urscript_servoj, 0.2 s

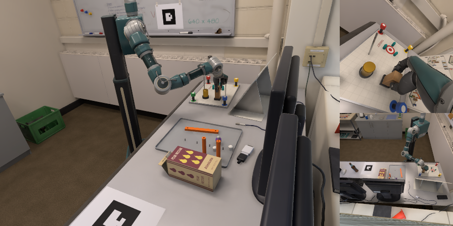R joints 20 32 -14 92 61 -76 -41, 534 -192 823, -2 0 -100, 58 82 -1, 25, tips 15 25 125, 25 64 126, 6 65 125, -10 43 56, -22 42 51. Torso joints 725. Base. Camera 174 -1490 1420, 2 87 -49, 99 -8 -10
servoj([0.3504, 0.5663, -0.2420, 1.6028, 1.0572, -1.3331, -0.7212])
rq_move(189)
set_thumb([0.015, 0.025, 0.125])
set_index([0.025, 0.064, 0.126])
set_middle([0.006, 0.065, 0.125])
set_ring([-0.010, 0.043, 0.056])
set_little([-0.022, 0.042, 0.051])
set_torso([0.725])
set_base([0.000, 0.000, 0.0000])

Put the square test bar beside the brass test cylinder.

servoj([0.3470, 0.5637, -0.2434, 1.5961, 1.0556, -1.3258, -0.7282])
rq_move(229)
set_thumb([0.019, 0.043, 0.121])
set_index([0.022, 0.052, 0.122])
set_middle([0.006, 0.059, 0.123])
set_base([0.000, 0.000, 0.0001])
